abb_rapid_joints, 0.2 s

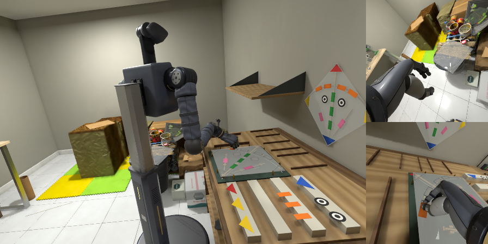R joints -12 12 -18 107 -39 -78 106, 430 -283 894, 38 -2 -92, 26 -96 13, 0, tips 15 39 124, 17 51 125, 7 44 71, -10 41 63, -21 39 57. L joints 69 77 -83 122 53 -108 134, 400 440 1109, 0 0 -100, 0 -100 0, 33, tips 15 -23 125, 24 -71 126, 6 -71 125, -10 -40 66, -21 -39 59. Torso joints 887. Base. Camera -591 -859 1427, 67 69 -27, 69 -72 -11
T_ROB_R: MoveAbsJ [-11.6,12.3,-18.0,106.7,-39.1,-78.2,105.8], vmax, fine, tool0;
T_ROB_R: g_MoveTo 0.0;
T_ROB_R: Set_thumb [15.2,39.4,124.3];
T_ROB_R: Set_index [16.6,51.2,125.4];
T_ROB_R: Set_middle [6.6,43.7,71.4];
T_ROB_R: Set_ring [-9.7,40.9,63.4];
T_ROB_R: Set_little [-21.0,39.5,57.2];
T_ROB_L: MoveAbsJ [69.2,76.9,-83.3,122.4,52.7,-107.8,134.2], vmax, fine, tool0;
T_ROB_L: g_MoveTo 32.6;
T_ROB_L: Set_thumb [14.5,-23.0,124.6];
T_ROB_L: Set_index [23.8,-70.5,125.7];
T_ROB_L: Set_middle [6.5,-70.6,125.3];
T_ROB_L: Set_ring [-9.7,-40.1,66.4];
T_ROB_L: Set_little [-21.0,-39.4,59.2];
Set_torso [886.6];
Set_base [0.0,0.0,0.0];

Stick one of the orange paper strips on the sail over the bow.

T_ROB_R: MoveAbsJ [-11.4,12.5,-17.6,106.1,-38.4,-78.0,105.7], vmax, fine, tool0;
T_ROB_R: g_MoveTo 0.4;
T_ROB_R: Set_thumb [15.2,40.4,124.3];
T_ROB_R: Set_index [16.6,50.1,125.4];
T_ROB_R: Set_middle [6.6,43.7,71.5];
T_ROB_R: Set_ring [-9.7,40.9,63.6];
T_ROB_R: Set_little [-20.6,39.5,57.3];
T_ROB_L: MoveAbsJ [69.2,76.7,-83.3,122.3,52.7,-108.0,134.2], vmax, fine, tool0;
T_ROB_L: Set_thumb [14.7,-23.1,124.6];
T_ROB_L: Set_index [23.9,-70.5,125.7];
T_ROB_L: Set_middle [6.5,-70.2,125.4];
T_ROB_L: Set_ring [-9.8,-40.0,66.1];
T_ROB_L: Set_little [-20.8,-39.3,59.2];
